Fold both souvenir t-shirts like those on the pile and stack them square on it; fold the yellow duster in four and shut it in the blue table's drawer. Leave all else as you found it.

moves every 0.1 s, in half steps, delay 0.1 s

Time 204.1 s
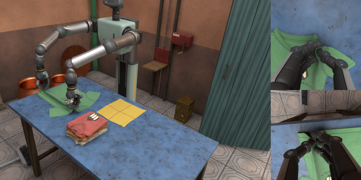C529 R322718629499600498563503578000t500489645i523497645m500506649r477498645e344622698 L397716568499600498437498422001t500510645i523505644m500492648r477500645e455617609

R505468508496500505500 L508468504496500505500
R505468508496500505500 L507468507495500503500
R505466508495500503500 L506466506495500503500
R505466508495500503500e485474517 L508466504495500503500
R505466508495500503500e489470517 L506464506493500504500
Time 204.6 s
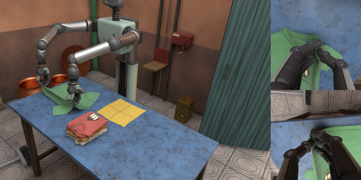C529 R323710630495600493562508578000t500489645i523497645m500506649r477498645e338616705 L398708569495600494438492422001t500510645i523505644m500492648r477500645e464610605

R507462507495500503500e489480517 L506462506494500506500
R507462507495500503500e491482515 L508462504496500505500
R503462505494500506500e493480514 L505460504495500503500
R503462505494500506500 L505464504493500504500
R502460503493500504500 L501460502494500506500
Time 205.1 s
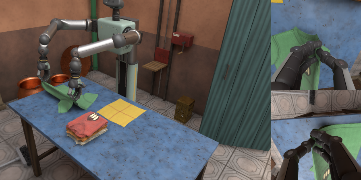C529 R324700631490599488561515577000t500489645i523497645m500506649r477498645e334609711 L399698569491599488438485423001t500510645i523505644m500492648r477500645e471604603

R502462503495500503500 L503462501494500506500
R503476501 L503476501
R503490501498500501500
hold
R499500503
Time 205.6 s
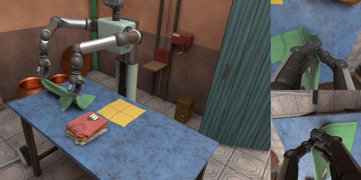C529 R324694631488598485561519577000t500489645i523497645m500506649r477498645e333605715 L399692569488598485439481424001t500510645i523505644m500492648r477500645e476600602

hold
hold
R501498502
R499498498
hold
hold
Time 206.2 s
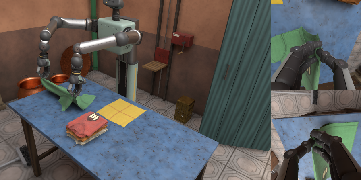C529 R324694631488598485561519577000t500489645i523497645m500506649r477498645e333605714 L399692569488598485439481424001t500510645i523505644m500492648r477500645e476600602

hold
hold
hold
R502480503497500502500e501486502 L503480501497498502500
R503464501495500503500e503468505 L503464501495498503500
R504456502494500506500e503468505 L503454501493500504500
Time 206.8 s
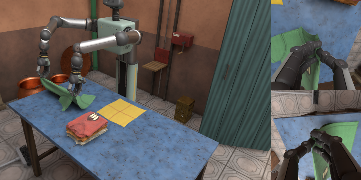C529 R324691630487598483561521577000t500489645i523497645m500506649r477498645e332604715 L399689569487598484439479423001t500510645i523505644m500492648r477500645e476599602

R504456502494500506500e501476509 L503456501493500504500
R502458499493500504500 L502458499493500504500
R499460498493500504500 L501458497493500504500
R499458498494500506500 L501458497493500507500
R502458499494500506500 L501458497493500507500
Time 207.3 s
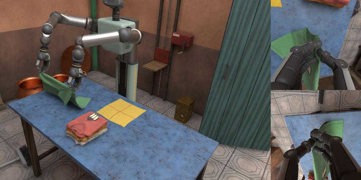C529 R323680629482596478560528575000t500489645i523497645m500506649r477498645e332597719 L399678568483596478440472425001t500510645i523505644m500492648r477500645e481593602

R502456499493500504500 L501456497493500504500
R502458499493500504500 L499456498493500504500
R499460498493502504500 L499460498493500504500
R498460497493500504500e508472504 L499460496493500504500
R498462497494500506500e511466502 L499462496496500505500
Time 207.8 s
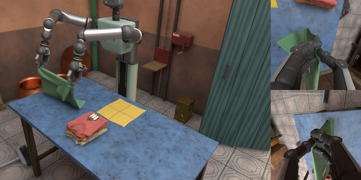C529 R323669628478593472558535573000t500489645i523497645m500506649r477498645e332592722 L398667567478593472442464427001t500510645i523505644m500492648r477500645e485589603

R498460494494500506500e510474501 L498462494496500505500
R497462492495500503500e508484497 L496462491493500504500
R495464492495500503500 L493464490493500504500
R492466491495500503500 L492464491495500503500
R492466491495500503500 L493464490495500503500
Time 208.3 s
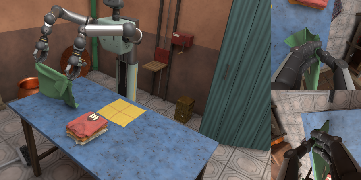C529 R322659625474591467557542571000t500489645i523497645m500506649r477498645e334585723 L397657564474591467443458429001t500510645i523505644m500492648r477500645e487585604

R493464490495500503500 L495466489495500503500
R496466491496500505500 L496466491496500505500
R496466491496500505500 L495466492496500505500
R495466492495500503500 L495468489495500503500
R493470493495500503500 L495470492495500503500
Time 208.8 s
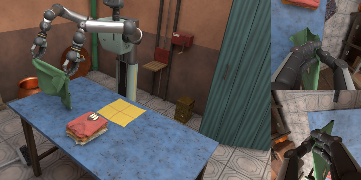C529 R320650622471589464555546570000t500489645i523497645m500506649r477498645e336582723 L395648561471589464445453431001t500510645i523505644m500492648r477500645e487582605

R494472494495500503500 L494472494495500503500
R497472495495502503500 L497472495
R497472495 L497472495497500502500
R497474495498500504500 L497474495
R497476495 L497476495497500502500
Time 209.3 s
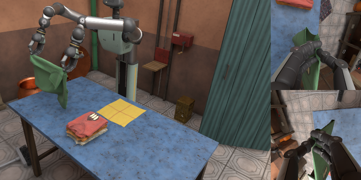C529 R318642620469587461554550567000t500489645i523497645m500506649r477498645e337579723 L393640558469586461446450433001t500510645i523505644m500492648r477500645e486579607

R496478498497500502500 L498478497497500502500
R498478497497500502500 L498478497498498504500
R499482498 L499480498
R499484498498500501500 L499484498497500502500
L500490500
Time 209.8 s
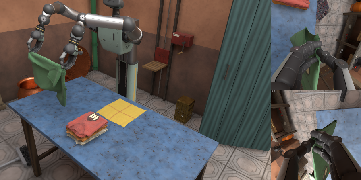C529 R317637618467585459553552567000t500489645i523497645m500506649r477498645e338577722 L392635557467585459447447433001t500510645i523505644m500492648r477500645e486578608

R501494502
hold
hold
hold
hold
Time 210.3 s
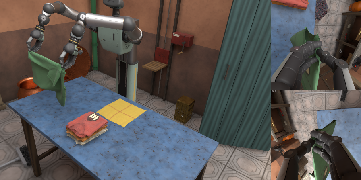C529 R317636618467585459553553566000t500489645i523497645m500506649r477498645e339577722 L392634557467585458447447434001t500510645i523505644m500492648r477500645e486577608

L501498502
hold
hold
L501498502
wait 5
R497498499498500501500 L499498498
R494500494 L494500494498500501500
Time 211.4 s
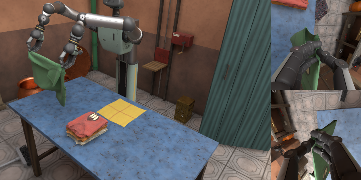C529 R317636618467585459553553566000t500489645i523497645m500506649r477498645e339577722 L391634556467585458447447434001t500510645i523505644m500492648r477500645e486577608

R491502489497500502500 L492502491
R490502488 L491502487497500502500
R488504489497500502500 L488502486
R490504488495500503500 L490504488497500502500
R490506488 L490506488496500505500
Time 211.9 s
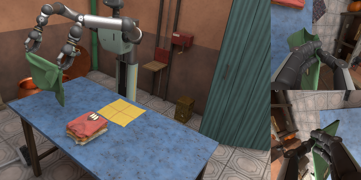C529 R314637614466583456552556565000t500489645i523497645m500506649r477498645e339578721 L388635552466583457448445435001t500510645i523505644m500492648r477500645e483578608

R490508488498500504500 L490508488496500505500
R488508486496500505500 L491508487
R490510488 L492510488497500502500
R492512491497500502500 L492510491497500502500
R493510493 L493512493497500502500
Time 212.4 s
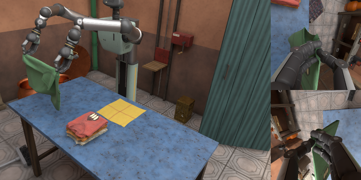C529 R310640610463581454550559564000t500489645i523497645m500506649r477498645e339580718 L385638548464581454449441437001t500510645i523505644m500492648r477500645e482581607

R494508494e505504490 L494510494
R497508495498500501500 L497506495
L499502498498500501500
hold
hold
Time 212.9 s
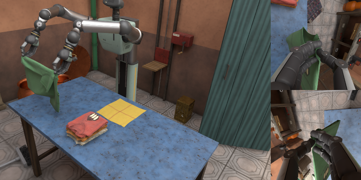C529 R309643608463580453550560563000t500489645i523497645m500506649r477498645e339581717 L384641546463580453450440438001t500510645i523505644m500492648r477500645e480583606

L502498503
hold
hold
R504502507 L506502506
R508506512 L509506511
R511508517502500499500 L513508516502500499500
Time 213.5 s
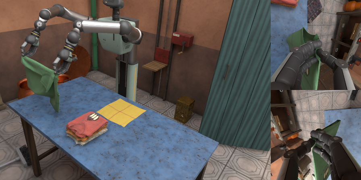C529 R309643608463580453550560563000t500489645i523497645m500506649r477498645e339581718 L384641547463580453450440438001t500510645i523505644m500492648r477500645e481583606

R513510520 L515508519503500498500
R516512521502500499500 L516510521
R517514522502502496500 L517512522502500499500
R518512524502502496500 L520512523503500498500
R519512526503500498500 L521512525503500498500e509498499
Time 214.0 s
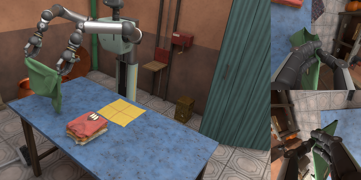C529 R312646613464581455551558564000t500489645i523497645m500506649r477498645e337582721 L387644551464581454449442437001t500510645i523505644m500492648r477500645e485583605

R520510527503500498500 L522510526503500498500
R522510531505500497500 L524510530505500497500
R525512531505500497500 L525510531505500497500
R525512531505500497500 L525510531505500497500
R525514534505500497500 L525512531504500495500
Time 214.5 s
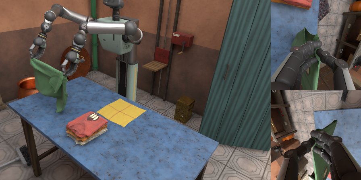C529 R318650620466584458552554566000t500489645i523497645m500506649r477498645e334582725 L393648559466584457448445435001t500510645i523505644m500492648r477500645e490583604

R526516533504500495500 L525516534504500495500
R525518534504500495500 L525518534505500497500
R525520534505500497500 L526520533505500497500
R526520533505500497500 L528520532505500497500
R525522531507500496500e497502507 L527522530505500497500
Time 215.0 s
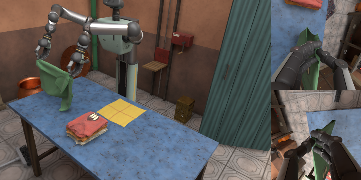C529 R325655629469587461554550568000t500489645i523497645m500506649r477498645e332584729 L400653567469587461446450432001t500510645i523505644m500492648r477500645e495584604

R524524530507500496500e498502504 L524522530505500497500
R522526531505500497500 L524526530504500495500
R521528529502500496500 L523528528504500495500
R521530529502500496500 L521528529505500497500
R520530527505500497500 L520528527505500497500e503506498
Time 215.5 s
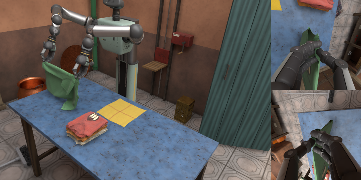C529 R331662636472589465556545570000t500489645i523497645m500506649r477498645e330585732 L406660575472589465444455430001t500510645i523505644m500491648r477500645e499587602

R519530526505500497500 L521530525505500497500
R521530525505500497500 L521530525
R521530525503500498500 L519530526503500498500
R518528524503500498500 L518528524504500495500
R516528525503500498500 L520526523
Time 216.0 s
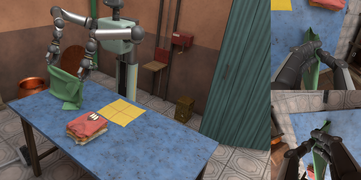C529 R337671643474591468557541572000t500489645i523497645m500506649r477498645e329588733 L412669582474591468443459429001t500510645i523505644m500491648r477500645e502589602

R515526523503500498500 L517524522503500498500
R516524521502500496500 L517524522
R518524520502500496500 L516524521503500498500
R515522519503500498500 L515522519503500498500
R512520518503500498500 L514520517
